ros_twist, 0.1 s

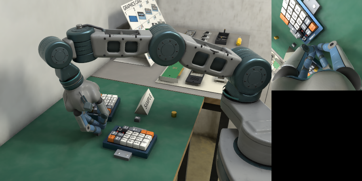R 517 -98 35, -35 -16 -92, 89 -37 -28, 0, tips 0 -8 159, 17 0 157, 0 9 159, -15 0 158. Base. Camera 405 638 530, 0 -89 -46, -100 -1 1

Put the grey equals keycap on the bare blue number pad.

twist: {linear: {x: 0.005, y: 0.006, z: -0.023}, angular: {x: 0.00, y: 0.00, z: 0.00}}
gripper: {position: 0.000}
thumb: {thumb_x: 0.000, thumb_y: 0.000, thumb_z: 0.000}
index: {index_x: -0.021, index_y: 0.000, index_z: 0.000}
middle: {middle_x: 0.000, middle_y: 0.000, middle_z: 0.000}
ring: {ring_x: 0.016, ring_y: 0.000, ring_z: -0.006}
cmd_vel: {linear: {x: 0.000, y: 0.000}, angular: {z: 0.00}}
